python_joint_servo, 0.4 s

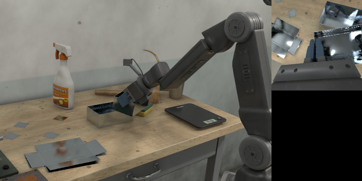R joints 22 15 124 -83 -16 -113, 480 -146 137, 72 0 -70, 0 -100 0, 3. Camera -28 902 564, 38 -87 -31, -90 -42 7
arm.servo_j([0.381, 0.254, 2.159, -1.442, -0.274, -1.973])
arm.gripper.move(0.003)

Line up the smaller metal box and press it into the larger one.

arm.servo_j([0.255, 0.400, 1.932, -1.101, 0.030, -2.014])
arm.gripper.move(0.000)
